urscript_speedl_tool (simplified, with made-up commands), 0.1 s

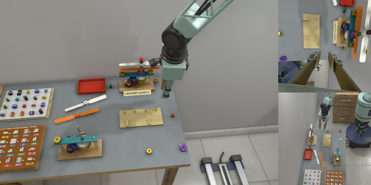R 120 769 640, -3 99 14, 2 -14 99, 34. Base. Camera 879, 0 78 63, 100 -1 0

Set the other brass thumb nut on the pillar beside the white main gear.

speedl(in_tool([-0.106, 0.176, 0.113, -0.03, 0.02, -0.32]), a=5)
rq_move(205)
set_base([0.000, 0.000, 0.00])
